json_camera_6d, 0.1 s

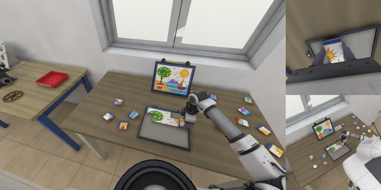R 257 167 667, 0 70 71, -26 69 -68, 54. Base. Camera 632, 0 -70 -71
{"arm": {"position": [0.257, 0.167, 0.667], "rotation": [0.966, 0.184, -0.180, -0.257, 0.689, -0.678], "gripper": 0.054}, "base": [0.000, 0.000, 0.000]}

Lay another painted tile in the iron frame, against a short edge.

{"arm": {"position": [0.257, 0.169, 0.668], "rotation": [0.967, 0.183, -0.180, -0.257, 0.689, -0.678], "gripper": 0.045}, "base": [0.000, 0.000, 0.000]}
